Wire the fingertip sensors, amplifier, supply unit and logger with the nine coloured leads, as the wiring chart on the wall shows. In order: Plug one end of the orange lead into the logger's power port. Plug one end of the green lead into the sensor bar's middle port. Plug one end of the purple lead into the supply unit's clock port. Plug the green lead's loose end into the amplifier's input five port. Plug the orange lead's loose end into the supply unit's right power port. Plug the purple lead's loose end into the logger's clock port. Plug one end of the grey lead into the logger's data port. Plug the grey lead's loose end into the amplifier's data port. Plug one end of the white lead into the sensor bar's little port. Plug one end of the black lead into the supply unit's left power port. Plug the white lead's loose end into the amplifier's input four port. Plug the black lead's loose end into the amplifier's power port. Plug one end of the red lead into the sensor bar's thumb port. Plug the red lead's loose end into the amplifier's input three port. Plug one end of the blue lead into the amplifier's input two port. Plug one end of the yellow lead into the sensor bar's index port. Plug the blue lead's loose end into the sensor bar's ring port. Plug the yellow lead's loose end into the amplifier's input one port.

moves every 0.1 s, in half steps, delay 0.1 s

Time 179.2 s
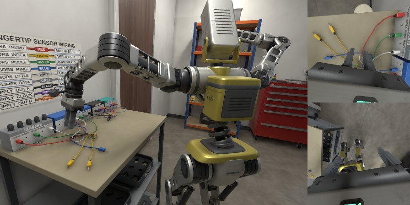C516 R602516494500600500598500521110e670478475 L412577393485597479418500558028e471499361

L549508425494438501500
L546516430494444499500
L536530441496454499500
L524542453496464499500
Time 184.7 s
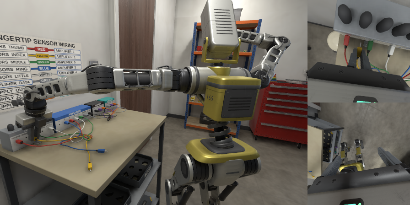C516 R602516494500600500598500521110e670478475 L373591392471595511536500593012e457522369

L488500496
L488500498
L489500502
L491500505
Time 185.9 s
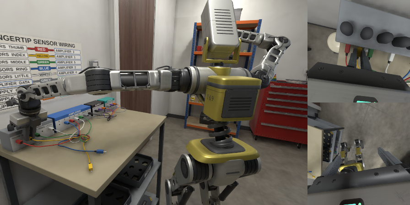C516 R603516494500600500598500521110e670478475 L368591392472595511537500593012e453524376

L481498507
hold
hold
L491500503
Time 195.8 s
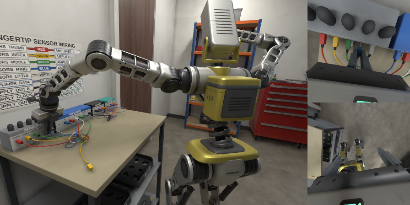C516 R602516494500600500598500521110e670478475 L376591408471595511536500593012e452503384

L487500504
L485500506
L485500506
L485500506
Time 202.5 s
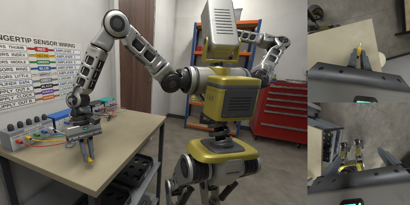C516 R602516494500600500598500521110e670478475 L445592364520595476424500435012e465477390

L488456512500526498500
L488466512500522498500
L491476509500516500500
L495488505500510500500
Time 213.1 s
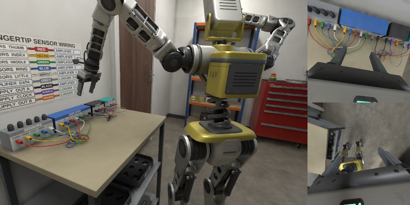C516 R602494494500600500598500521110e670456475 L410550442465593513536500593070e464456389

done
